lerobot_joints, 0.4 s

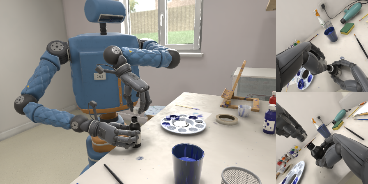R joints 49 34 -67 94 -144 4 -85, 570 8 63, 0 97 -22, 100 0 0, 35, tips 16 18 124, 26 70 126, 6 71 125, -15 69 121. L joints 91 5 -80 87 46 -116 111, 577 24 158, 0 0 -100, -74 -67 0, 19, tips 17 -27 123, 25 -63 125, 6 -64 124, -13 -42 56. Torso joints 263. Camera 1199 -170 404, -92 30 -27, 32 95 -4
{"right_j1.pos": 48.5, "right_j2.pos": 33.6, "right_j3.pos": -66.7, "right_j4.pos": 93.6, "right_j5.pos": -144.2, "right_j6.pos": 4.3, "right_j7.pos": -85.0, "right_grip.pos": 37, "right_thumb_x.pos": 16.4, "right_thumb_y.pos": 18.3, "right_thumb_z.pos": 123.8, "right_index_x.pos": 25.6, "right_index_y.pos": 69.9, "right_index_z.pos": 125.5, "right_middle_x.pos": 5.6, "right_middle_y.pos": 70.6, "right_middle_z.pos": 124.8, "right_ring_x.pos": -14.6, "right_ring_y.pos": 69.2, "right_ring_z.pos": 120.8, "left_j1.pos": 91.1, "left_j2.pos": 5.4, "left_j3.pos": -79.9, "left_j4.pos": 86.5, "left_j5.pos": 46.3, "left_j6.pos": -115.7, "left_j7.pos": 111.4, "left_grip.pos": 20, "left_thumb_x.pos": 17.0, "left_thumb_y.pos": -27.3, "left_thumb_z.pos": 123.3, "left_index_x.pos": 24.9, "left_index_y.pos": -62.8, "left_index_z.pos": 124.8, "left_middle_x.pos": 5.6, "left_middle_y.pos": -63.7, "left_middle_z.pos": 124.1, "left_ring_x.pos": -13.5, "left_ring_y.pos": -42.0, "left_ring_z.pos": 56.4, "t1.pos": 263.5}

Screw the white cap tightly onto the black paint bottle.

{"right_j1.pos": 48.5, "right_j2.pos": 33.6, "right_j3.pos": -66.7, "right_j4.pos": 93.5, "right_j5.pos": -144.2, "right_j6.pos": 4.2, "right_j7.pos": -85.0, "right_grip.pos": 21, "right_thumb_x.pos": 18.5, "right_thumb_y.pos": 48.4, "right_thumb_z.pos": 115.8, "right_index_x.pos": 23.6, "right_index_y.pos": 51.1, "right_index_z.pos": 120.3, "right_middle_x.pos": 5.6, "right_middle_y.pos": 60.8, "right_middle_z.pos": 121.8, "right_ring_x.pos": -14.7, "right_ring_y.pos": 66.3, "right_ring_z.pos": 120.1, "left_j1.pos": 98.3, "left_j2.pos": -1.1, "left_j3.pos": -90.2, "left_j4.pos": 76.2, "left_j5.pos": 61.6, "left_j6.pos": -115.6, "left_j7.pos": 130.9, "left_grip.pos": 5, "left_thumb_x.pos": 20.5, "left_thumb_y.pos": -52.4, "left_thumb_z.pos": 115.1, "left_index_x.pos": 24.0, "left_index_y.pos": -49.7, "left_index_z.pos": 120.1, "left_middle_x.pos": 5.6, "left_middle_y.pos": -52.3, "left_middle_z.pos": 119.2, "left_ring_x.pos": -13.3, "left_ring_y.pos": -41.6, "left_ring_z.pos": 57.1, "t1.pos": 263.5}
